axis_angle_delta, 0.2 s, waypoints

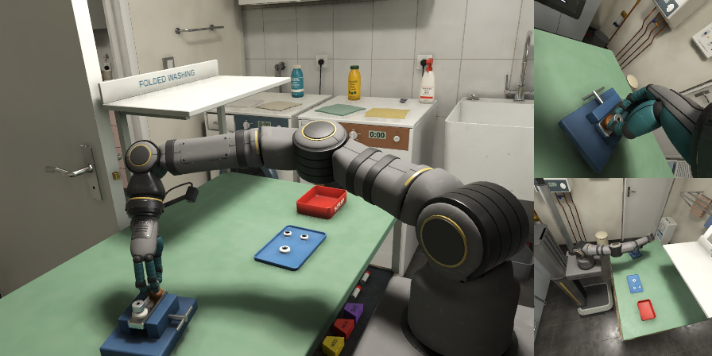R 535 102 85, 1 0 -100, -46 89 0, 14, tips 17 25 105, 20 50 105, 5 51 105. Base. Camera 35 534 512, 48 -80 -36, -87 -49 -6

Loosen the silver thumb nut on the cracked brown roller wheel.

position: -0.1 0.0 0.1; rotation: -0.01 0.09 -1.00 8.3; gripper: 1.7; thumb: -0.2 -0.2 0.0; index: -0.1 0.1 0.0; middle: 0.0 0.2 0.0
base: 0.0 0.0 0.0
